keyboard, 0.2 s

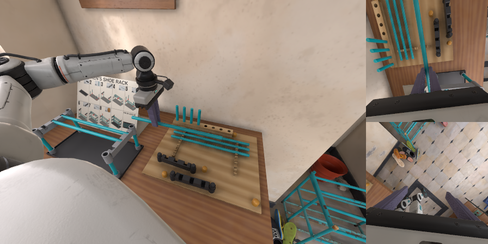R 470 307 -179, 0 100 0, 26 0 -97, 128. L -112 387 462, 3 100 6, -33 7 -94, 13. Base. Head 40 40. Camera 573, 0 64 77, 100 0 0

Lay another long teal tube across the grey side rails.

L> a46 r6 s2 i1 x13
